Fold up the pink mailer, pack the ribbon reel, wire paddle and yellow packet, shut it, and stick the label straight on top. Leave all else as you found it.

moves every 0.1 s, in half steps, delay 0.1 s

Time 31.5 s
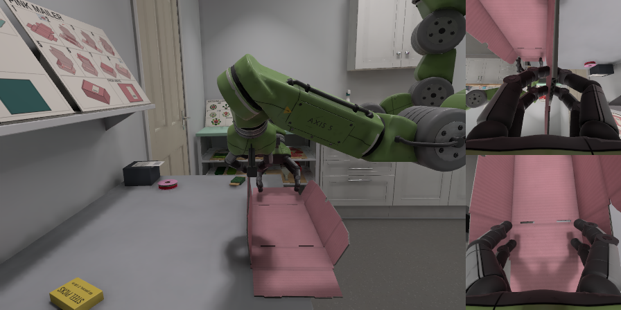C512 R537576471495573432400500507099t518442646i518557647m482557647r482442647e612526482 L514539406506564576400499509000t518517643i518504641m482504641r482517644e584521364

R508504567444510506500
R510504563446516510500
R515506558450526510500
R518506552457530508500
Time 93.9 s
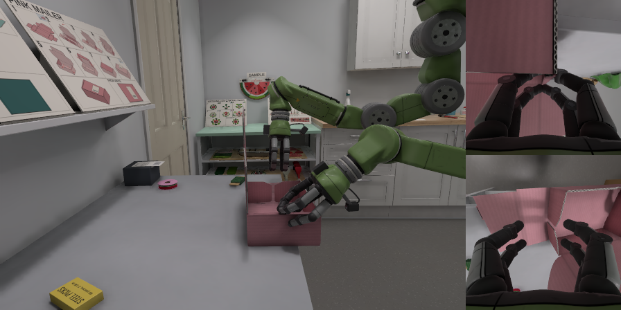C512 R538562478491594468497467406063t518461647i518540647m482539647r482461647e614525476 L532569401420560501499500400003t517513646i518494645m482494646r482503645e650537365

R549532592464504505500 L507522496501506497500
R549534592464504505500e520510551 L510522494500506496500
R549532592464506506500 L511520496498506497500
R549532592464506506500
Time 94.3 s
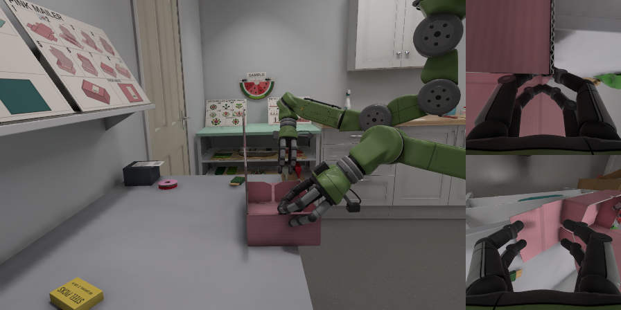C512 R548568497486582444496443418062t518461647i518539647m482539647r482461647e619527487 L532569401420560504495501400003t517513646i518493645m482494646r482503645e651537364

R549538587466504505500
R546550577471504505500e495486567
R532568557479504503500
R517588530488502502500 L509522495
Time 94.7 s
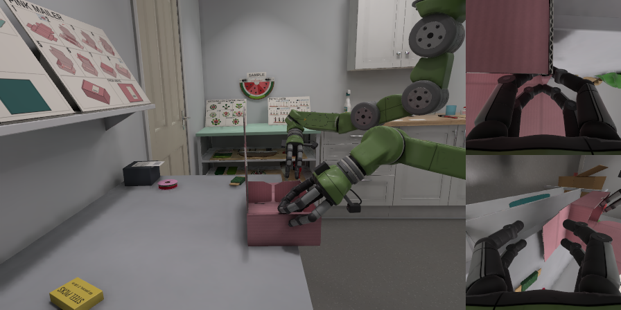C512 R557576513481565427496425434062t518461647i518539647m482539647r482461647e619525500 L533569401420560505494500400003t517513646i518493646m482494646r482503645e652538364

R502602508
R495606496
R494582494
R497544495
